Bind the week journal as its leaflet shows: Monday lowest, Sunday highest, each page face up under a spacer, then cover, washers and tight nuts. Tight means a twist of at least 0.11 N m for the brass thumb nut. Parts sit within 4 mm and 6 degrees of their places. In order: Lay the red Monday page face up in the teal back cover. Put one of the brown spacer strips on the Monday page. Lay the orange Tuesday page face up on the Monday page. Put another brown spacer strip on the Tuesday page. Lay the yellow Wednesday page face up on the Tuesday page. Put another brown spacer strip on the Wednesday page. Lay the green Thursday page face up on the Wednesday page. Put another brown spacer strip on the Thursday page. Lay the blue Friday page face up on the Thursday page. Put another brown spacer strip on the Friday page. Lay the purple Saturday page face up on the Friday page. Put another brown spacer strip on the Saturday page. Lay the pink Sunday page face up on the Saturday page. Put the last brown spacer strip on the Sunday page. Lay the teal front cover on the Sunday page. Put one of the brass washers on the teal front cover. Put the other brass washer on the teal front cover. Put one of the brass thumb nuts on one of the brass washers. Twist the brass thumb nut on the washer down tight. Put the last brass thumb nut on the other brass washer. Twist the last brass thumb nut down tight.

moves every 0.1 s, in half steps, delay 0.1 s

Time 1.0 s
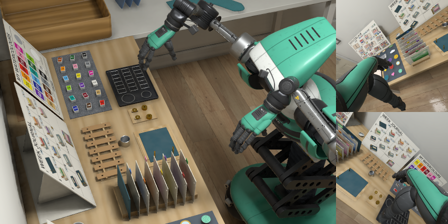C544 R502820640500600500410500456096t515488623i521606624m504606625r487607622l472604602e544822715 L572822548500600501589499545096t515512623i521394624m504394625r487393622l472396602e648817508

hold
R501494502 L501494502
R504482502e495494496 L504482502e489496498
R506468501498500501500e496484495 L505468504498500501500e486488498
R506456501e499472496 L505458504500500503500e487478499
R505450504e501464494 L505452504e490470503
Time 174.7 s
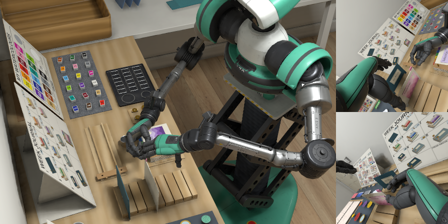C544 R487863571530521407405495468010t515534624i524560625m506560625r490540566l479539560e530862700 L505840544480598508593522471096t515512623i521394624m504394625r487393622l472396602e618816522

R510504476
R509504471
R509506471
R508504477
R506504481
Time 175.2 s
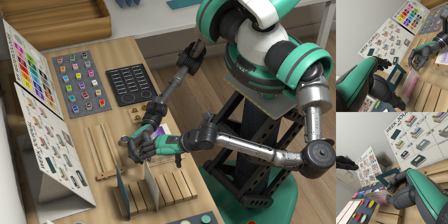C544 R489864565531521407405495468010t515534624i524560625m506560625r490540566l479539560e532864694 L505840544480598508593522471096t515512623i521394624m504394625r487393622l472396602e618816522

R505502489
hold
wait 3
Rt500502500i500498500m500498500
R497498500t500504500i500495500m500496500
Rm500496500
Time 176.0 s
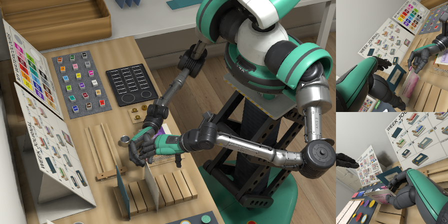C544 R490865563530521407405495468010t515535624i524560625m506560625r490540566l479539560e533865692 L505840544480598508593522471096t515512623i521394624m504394625r487393622l472396602e618816522

R497500500t500504500i500495500m500496500
R497500500t500504500i500495500m500496500
R498496501i500495500m500496500
R495480511t499500500i500499500m499500500
R493460525501500502500t501508497i499496498m500498498r500500499l500500499e483490525
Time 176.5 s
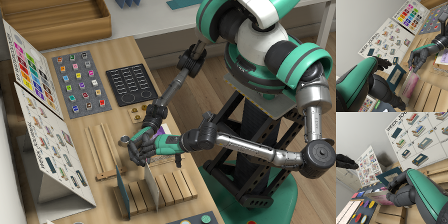C544 R489865562530521407405495468000t515539625i524553626m506554625r490540566l479539560e533865692 L505840544480598508593522471096t515512623i521394624m504394625r487393622l472396602e618816522

R486442545507500503500t502516493i498493496m499494496r500500497l500500497e473482542
R478436565512498503500t503520492i497491496m500492496l501500497e468474555
R471442580511498505500t502518493r500500497e467462571
R469454587510500503500i498490496r500500497l501501497e465450585
R468470592507500503500m499492496e469438594
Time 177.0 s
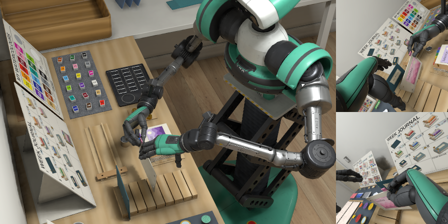C544 R486852574530528409406495467000t515541623i523553625m506553624r490540564l479539557e527860704 L505840544479597509593522471096t515512623i521394624m504394625r487393622l472396602e618816522

R469484597i498490496r500500497e477424601
R472492597504500492500t503517493r500500497l500500498e481412600
R477494591507502483500e483404589
R488498565511504470500r500501497l500500498e489426560
R499504540514506458500e491452531
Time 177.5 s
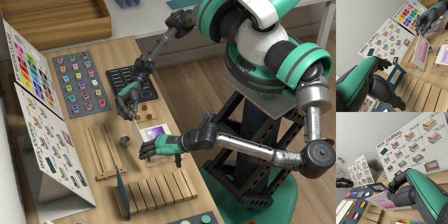C544 R478847599530533411405500468000t515541624i524553625m507553624r490540559l479540554e521839729 L505840544480598509593522471096t515512623i521394624m504394625r487393622l472396602e618816522

R506508528515508452500
R507510527516508451500r499501499l500501499
R507508527516506451500
R507510527515506449500
R508516521515508452500r500501499l500501499
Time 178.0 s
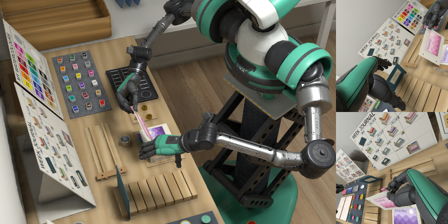C544 R479849610539531413414545478000t515541624i524553625m507553624r490542557l478541552e519830735 L505840544480598509593522471096t515512623i521394624m504394625r487393622l472396602e618816522

R510524517515508452500
R512530513516506451500
R513534511516506451500e477486492
R513536511516506451500
R513538511515506452500
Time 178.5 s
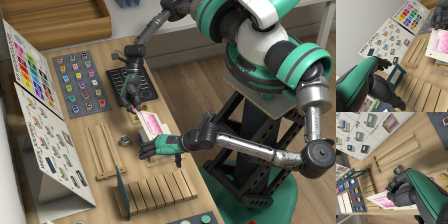C544 R482856614545524414442581493000t515541624i524553625m507553624r490542556l478542551e515826734 L505840544479598508593522471096t515512623i521394624m504394625r487393622l472396602e618816522

R513538508514506455500
R512540506514506458500
R510538503513506463500
R507538503511504470500
R506534501508502474500
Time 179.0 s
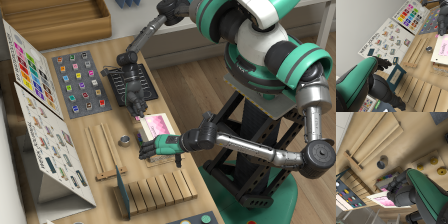C544 R485866617547517414479598507000t515541624i524553625m507553624r490542556l478542551e512829730 L505839544479598508593522471096t515512623i521394624m504394625r487393622l472396602e617816522

R504530502508502480500
R503516500505502489500
hold
hold
R501500502500500500500
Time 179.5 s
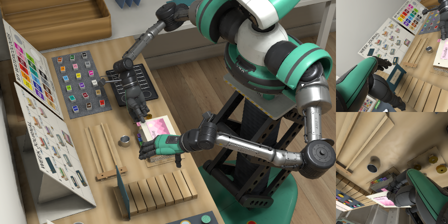C544 R486872617548514413494599513000t515541624i524553625m507553624r490542556l478542551e512833727 L505840544480598508593522471096t515512623i521394624m504394625r487393622l472396602e617816522

hold
R497506502500504497500
R492512503501506494500
R494514502
R500512500
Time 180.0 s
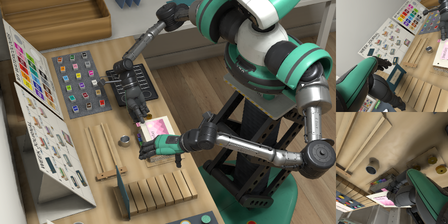C544 R485873617547514413496599513000t515541624i524553625m507553624r490542556l478542551e512833727 L505840544480598508593522471096t515512623i521394624m504394625r487393622l472396602e617816522

hold
R500502500
Rt504517493r500501500
hold
hold
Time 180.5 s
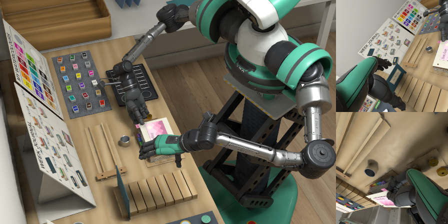C544 R485875617546513412497599513000t515541624i524553625m507553624r490543556l478542551e512834726 L505840544480598508593522471096t515512623i521394624m504394625r487393622l472396602e617816522

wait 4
R500498500506502501500
R502496499510502503500
R500494497511500505500
R500494497510500503500
hold
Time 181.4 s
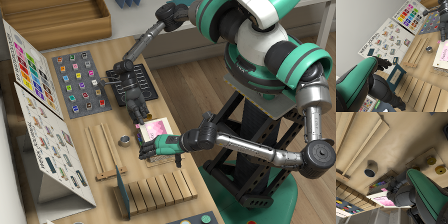C544 R485875617545519413495598519000t515541624i524553625m507553624r490543556l478542551e511833726 L505840544480598508593522471096t515512623i521394624m504394625r487393622l472396602e617816522

hold
hold
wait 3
R500498500501500502500t503514495i498492497m499494498
R502498499504498502500t501505498i499497499m500498499
R502498499506498501500t500499500i500501500m500501500
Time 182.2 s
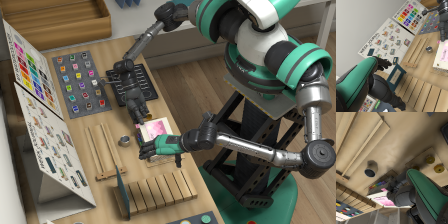C544 R485874617545522413494597522000t515541624i524553625m506554625r490543556l478542551e510832726 L505840544480598508593522471096t515512623i521394624m504394625r487393622l472396602e617816522

R501496502507500503500t500499500i500501500
R501496502510500503500t500499500i500502500m500502500
R500494503512500503500t500498500i500502500m500502500
R500498503514500505500t500495500i500506500m500505500r500500501l500500501
R500502503516500505500r500498503l500498504
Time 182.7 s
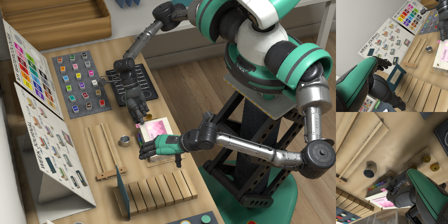C544 R485874617544531416491595530003t515538624i524556626m507556625r490543556l478542551e508831725 L505840544480598508593522471096t515512623i521394624m504394625r487393622l472396602e617816522

R500506503516500505500t500496500m500504500r500497504l500499503
R500508503516500505500r500499505l501498505
R499508506519500506500r500499503l500500503
R499506506522500506500l500500503
R497502507522500506500r500500502l500500502
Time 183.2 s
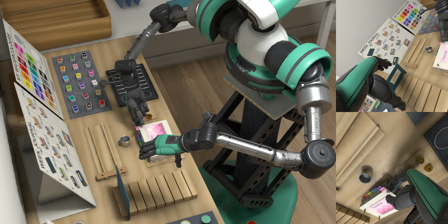C544 R484877619542547422487588545012t515534624i524561626m507561625r490541562l478540557e505831722 L505840544480598508593522471096t515512623i521394624m504394625r487393622l472396602e617816522

R494494509523498508500r500500502
R483472510526498508500r500500502
R470452509526500508500r500500502l501500501
R467450506522500506500r500500502
R475458503516500505500r500500502
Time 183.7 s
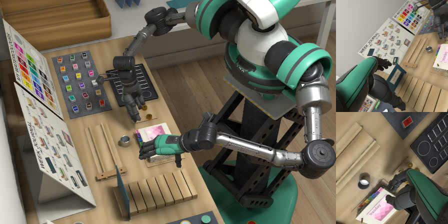C544 R479871622538566435480575564012t515534624i524561626m507561625r490540564l478540559e500830715 L505840544480598508593522471096t515512623i521394624m504394625r487393622l472396602e617816522

R484476502510500503500l500499501
hold
hold
hold
Rt500498501i500502501m500499500
Rt499489503i499513503m499493496
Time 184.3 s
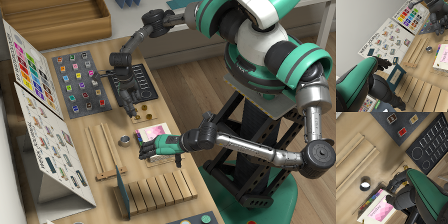C544 R477867622537570439479570568012t515534624i524561626m507561625r490540566l478539560e497830711 L505840544480598508593522471096t515512623i521394624m504394625r487393622l472396602e617816522

Rt500473503i499529502m498482476
Rt500464500i496537499m499484461
Rt501465496i493532495m500492460
Rm501499476
Ri495507497m501499490
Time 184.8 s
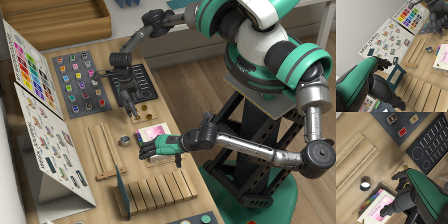C544 R477867622537570439479570568057t515498626i520599626m505543587r490540566l478539560e497830711 L505840544480598508593522471096t515512623i521394624m504394625r487393622l472396602e617816522

Rm501500495
Ri499500500
hold
Rm500500499
hold
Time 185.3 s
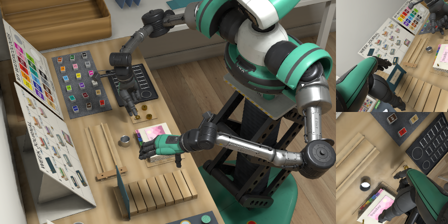C544 R477867622537570439479570568072t515488623i515606624m506544575r490540566l478539560e497830711 L505840544480598508593522471096t515512623i521394624m504394625r487393622l472396602e617816522

R498498497499492506500t500511502i500495502
R493496490499480516500t500516502i500490502
R489492481497464527500t500515498i500489501
R484490475497452537500t500511494i500488497
R480490472496446542500t500509487i500490492
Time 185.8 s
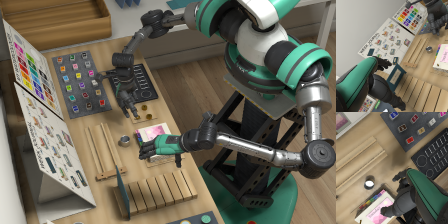C544 R475866620538574445457567560050t515504624i515594626m506543575r490540566l478539560e496829710 L505840544480598508593522471096t515512623i521394624m504394625r487393622l472396602e617816522

R480490472496442545500t500510484i500488485
R482490471496442545500t501510488i501488485
R482490471496442545500t501513493i501489490
R480490472496442545500t501510498i501490496
R482490471496442545500t501505499i501494499
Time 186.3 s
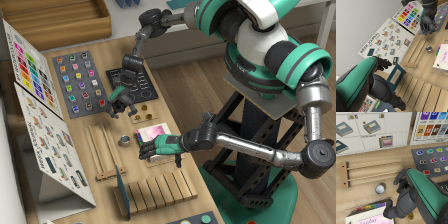C544 R469864613530587462411540521023t517520607i516575608m506543575r490540566l478539560e495828708 L505840544480598508593522471096t515512623i521394624m504394625r487393622l472396602e617816522

R483494470494440544500t500501500i501495500
R484498467494438539500t500499500i501496500
R485502462496436535500i500497500
R486506456496434532500t500503500e496494498
R486510451498432528500t500501499i500498499e492496486
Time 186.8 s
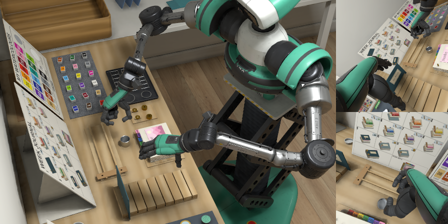C544 R464864604515595472407505465017t517523607i517567608m506543574r490540566l478539560e495826710 L505840544480598508593522471096t515512623i521394624m504394625r487393622l472396602e617816522

R487514445499430523500t500505498i501495498m500500497r500500498l501501498
R489516441501430519500t500499500i500499500m499500500r499500500l501500500
R491518440503430518500t500503500i500498500m500500499r500500499l500500499
R493520439503428518500t500500501i499503501m500500502r500500501l500500501
R491520437505428516500
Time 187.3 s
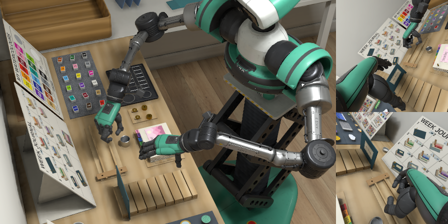C544 R461868589511598483448491415012t517527606i518565607m506543573r490540565l479539559e492827701 L505840544480598508593522471096t515512623i521394624m504394625r487393622l472396602e618816522

R491520437505428516500
R493522439505428516500
R494522440505428516500
R495522442505430516500
R496526454502444513500
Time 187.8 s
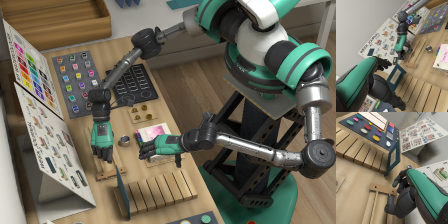C544 R458874574505600493507493400013t517527606i517567607m506543575r490540566l479539560e489828676 L505840544480598508593522471096t515512623i521394624m504394625r487393622l472396602e617816522

R500538476500470507500
R500536493501490504500
R498518501500498503500
hold
hold
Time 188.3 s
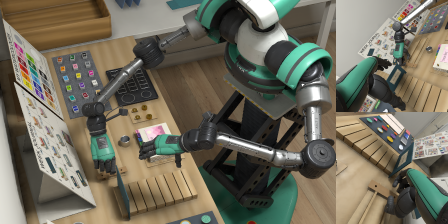C544 R457881568499600495534496406013t517527606i517567607m506543575r490540566l479539560e491828661 L505840544480598508593522471096t515512623i521394624m504394625r487393622l472396602e618816522

hold
R502516499500498500500
R500534497500496500500
R500534497
R499524498
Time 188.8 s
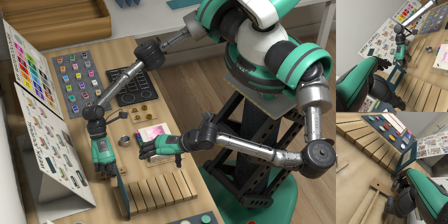C544 R457886568500600495535496406013t517527606i517567607m506543575r490540566l479539560e492829659 L505840544480598508593522471096t515512623i521394624m504394625r487393622l472396602e618816522

R500512500
hold
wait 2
R500500500t500503500i500498500
Rt501505500i501496500
Ri501495500
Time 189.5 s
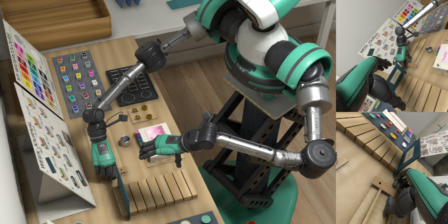C544 R457888567499600495535496406013t517527606i517567607m506543575r490540566l479539560e493830658 L505840544480598508593522471096t515512623i521394624m504394625r487393622l472396602e618816522

Ri500495500
Rt500498500i500499500
Rt500501498i500497498m500500498r500500498l500500498
Rt500502498m500500497r500500497
Rt500504498i501496498m500500497l501500497
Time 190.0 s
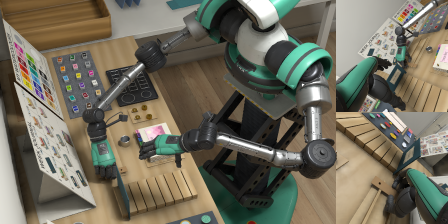C544 R457888567499600495535496406009t518529606i518564608m506543574r490540566l479539559e493830658 L505840544480598508593522471096t515512623i521394624m504394625r487393622l472396602e618816522

R501496502m500500497r500500497
R503482500t500503499m500500497r500500497l501501498
R507464503m500500497l500500498
R525448511m500500497r500500497l500500498
R548444522e481496566
